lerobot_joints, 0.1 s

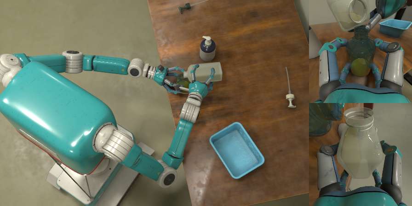R joints 6 29 12 123 -138 50 -144, 526 -361 138, 93 25 -26, 36 -60 71, 82, tips 0 -49 123, 45 0 123, 0 47 123, -48 0 123. L joints 54 -8 -55 59 -111 12 -79, 467 -282 60, 30 -94 -17, -63 -33 70, 79, tips 0 47 123, 45 0 123, 0 -46 123, -47 0 123. Torso joints 320. Camera -149 -729 1927, 24 25 -94, 56 -83 -8
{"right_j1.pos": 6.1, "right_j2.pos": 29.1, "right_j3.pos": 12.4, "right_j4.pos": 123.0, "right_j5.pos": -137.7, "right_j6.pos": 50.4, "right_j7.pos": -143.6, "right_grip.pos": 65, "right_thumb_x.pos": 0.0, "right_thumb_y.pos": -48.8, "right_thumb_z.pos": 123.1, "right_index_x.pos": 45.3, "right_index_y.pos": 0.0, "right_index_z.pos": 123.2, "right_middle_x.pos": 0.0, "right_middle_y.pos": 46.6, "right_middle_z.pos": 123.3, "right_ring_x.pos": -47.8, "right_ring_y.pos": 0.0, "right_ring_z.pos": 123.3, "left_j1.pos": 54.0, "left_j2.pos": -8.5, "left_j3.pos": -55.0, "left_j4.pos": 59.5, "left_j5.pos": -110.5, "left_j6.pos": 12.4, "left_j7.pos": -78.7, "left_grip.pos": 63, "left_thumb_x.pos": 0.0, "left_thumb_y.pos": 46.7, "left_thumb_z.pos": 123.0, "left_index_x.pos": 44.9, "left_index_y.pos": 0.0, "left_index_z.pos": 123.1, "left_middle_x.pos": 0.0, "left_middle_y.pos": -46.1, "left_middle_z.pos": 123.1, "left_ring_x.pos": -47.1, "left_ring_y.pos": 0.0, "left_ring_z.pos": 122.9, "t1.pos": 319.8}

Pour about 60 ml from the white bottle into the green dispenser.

{"right_j1.pos": 6.1, "right_j2.pos": 29.2, "right_j3.pos": 12.4, "right_j4.pos": 123.0, "right_j5.pos": -137.7, "right_j6.pos": 50.4, "right_j7.pos": -143.6, "right_grip.pos": 53, "right_thumb_x.pos": 0.0, "right_thumb_y.pos": -33.1, "right_thumb_z.pos": 121.2, "right_index_x.pos": 22.4, "right_index_y.pos": 0.0, "right_index_z.pos": 119.2, "right_middle_x.pos": 0.0, "right_middle_y.pos": 22.7, "right_middle_z.pos": 119.2, "right_ring_x.pos": -23.0, "right_ring_y.pos": 0.0, "right_ring_z.pos": 119.2, "left_j1.pos": 54.0, "left_j2.pos": -8.4, "left_j3.pos": -55.2, "left_j4.pos": 59.5, "left_j5.pos": -110.3, "left_j6.pos": 12.2, "left_j7.pos": -78.9, "left_grip.pos": 52, "left_thumb_x.pos": 0.0, "left_thumb_y.pos": 34.5, "left_thumb_z.pos": 122.1, "left_index_x.pos": 23.9, "left_index_y.pos": 3.0, "left_index_z.pos": 119.1, "left_middle_x.pos": 1.0, "left_middle_y.pos": -27.1, "left_middle_z.pos": 120.2, "left_ring_x.pos": -26.3, "left_ring_y.pos": 3.0, "left_ring_z.pos": 120.1, "t1.pos": 319.8}
